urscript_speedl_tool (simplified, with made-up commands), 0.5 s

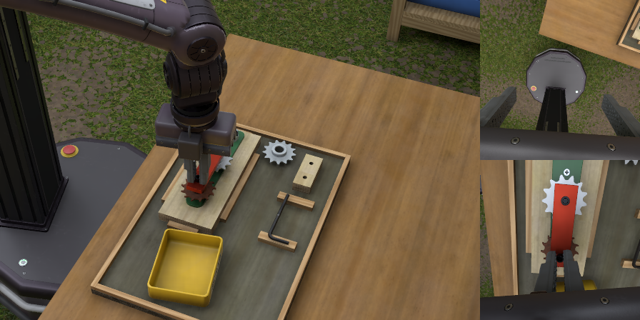R -52 874 800, 0 100 0, 98 0 -20, 8. L -88 642 1198, 0 100 0, -14 0 -99, 110. Camera 956, 1 72 69, 100 -1 0

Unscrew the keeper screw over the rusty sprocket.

right: speedl(in_tool([0.001, 0.000, -0.002, 0.00, 0.00, 0.00]), a=5)
right: rq_move(201)
left: speedl(in_tool([0.000, 0.000, 0.000, 0.00, 0.00, 0.00]), a=5)
left: rq_move(0)
